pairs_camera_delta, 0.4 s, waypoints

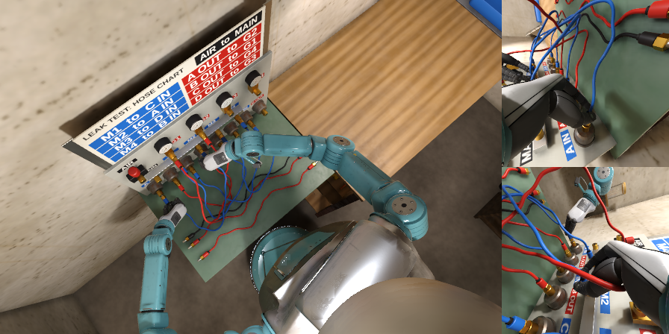R -153 -29 1109, -41 -13 90, -80 52 -29, 11, tips 15 29 124, 15 65 126, 6 44 74. L -304 144 1169, -52 -26 82, -76 58 -30, 1, tips 15 -34 124, 16 -57 126, 7 -44 74. Base. Camera 2104, 0 -25 -97

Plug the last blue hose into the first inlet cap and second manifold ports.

R: grip=+1 thumb thumb_x=+0 thumb_y=+0 thumb_z=+0 index index_x=+0 index_y=+0 index_z=+0 middle middle_x=+0 middle_y=+0 middle_z=+0 | L: position x=-1 y=-3 z=-1 grip=-1 thumb thumb_x=+1 thumb_y=-14 thumb_z=-4 index index_x=+2 index_y=+16 index_z=-5 middle middle_x=+0 middle_y=+0 middle_z=-1 | base forward=+0 left=+0 turn_left=+0.0
